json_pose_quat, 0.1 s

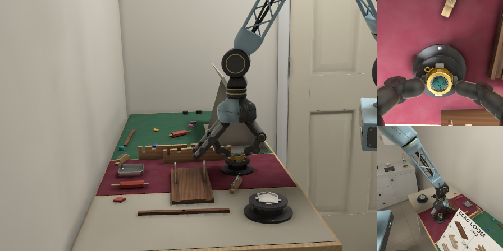R 522 217 50, 0 0 -100, 94 34 0, 40, tips 0 -33 158, 30 123 159, 0 31 160, -30 123 159. Base. Camera 225 1454 468, 33 -91 -25, -94 -33 -4
{"arm": {"position": [0.522, 0.217, 0.050], "rotation": [0.001, -0.573, -0.820, -0.002], "gripper": 0.040, "thumb": [0.000, -0.033, 0.158], "index": [0.030, 0.123, 0.159], "middle": [0.000, 0.031, 0.160], "ring": [-0.030, 0.123, 0.159]}, "base": [0.000, 0.000, 0.000]}

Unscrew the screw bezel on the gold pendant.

{"arm": {"rotation": [0.001, -0.572, -0.820, -0.002], "gripper": 0.030, "thumb": [0.000, -0.027, 0.158], "index": [0.030, 0.125, 0.156], "middle": [0.000, 0.026, 0.160], "ring": [-0.030, 0.125, 0.156]}}
